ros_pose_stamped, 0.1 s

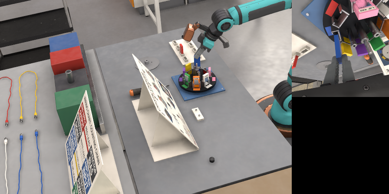R 557 63 991, 54 -6 -84, 11 99 0, 9. Camera 632 1678 2041, 10 -78 -62, -99 -3 -12
pose: {position: {x: 0.5566, y: 0.0631, z: 0.9909}, orientation: {x: 0.051, y: 0.957, z: -0.016, w: 0.285}}
gripper: {position: 0.0088}

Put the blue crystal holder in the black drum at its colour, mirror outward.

pose: {position: {x: 0.5556, y: 0.0628, z: 0.9882}, orientation: {x: 0.052, y: 0.957, z: -0.016, w: 0.285}}
gripper: {position: 0.0000}
